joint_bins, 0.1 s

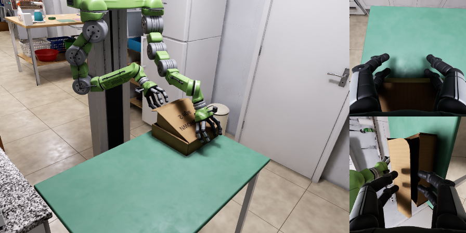R joints -48 -39 31 122 113 84 22, 436 -50 133, 87 0 -49, -49 1 -87, 42, tips 18 -28 147, 18 29 146, -18 30 147, -18 -29 147. L joints -22 33 26 37 8 -75 135, 750 -12 69, 58 0 -82, 0 -100 0, 79, tips 19 48 147, 18 -48 147, -18 -48 146, -18 48 147. Torso joints 743. Base. Camera 1304 -948 747, -57 67 -48, 73 68 7

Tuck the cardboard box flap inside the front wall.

130 128 132 128 132 134 121 43 128 130 128 128 125 128 128 125 128 128 131 128 128 128 128 128 128 128 128 161 128 128 128 128 128 128 128 128 128 128 128 128 128 128 128 128
